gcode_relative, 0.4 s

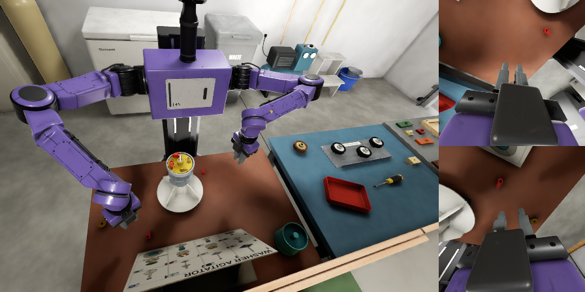R 524 -280 113, 0 0 -100, 52 -85 0, 28. L 402 148 201, 0 -1 -100, -93 -37 0, 17. Base. Camera 816 -153 829, -59 29 -75, 28 95 15

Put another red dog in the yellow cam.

T1 G91 G1 X16.1 Y21.5 Z-18.5 A-0.1 B-0.3 C-15.8 S28.5
T2 G91 G1 X1.7 Y15.6 Z-8.7 A0.1 B0.0 C1.5 S16.9
